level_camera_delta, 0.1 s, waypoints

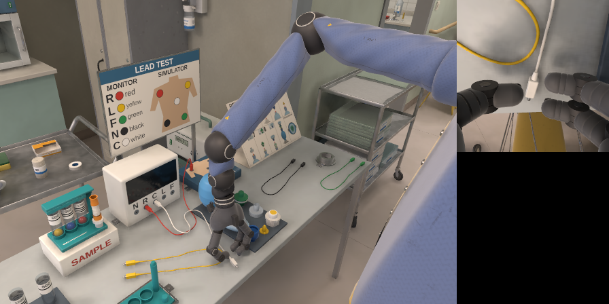R 30 833 798, 13 97 -19, 78 1 63, 19, tips 0 -21 158, 15 21 160, -15 20 160. Base. Camera 862, 1 50 86, 100 -2 0

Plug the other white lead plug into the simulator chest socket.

R501520497501500500499t500501500i500499500m500498499 B500501500
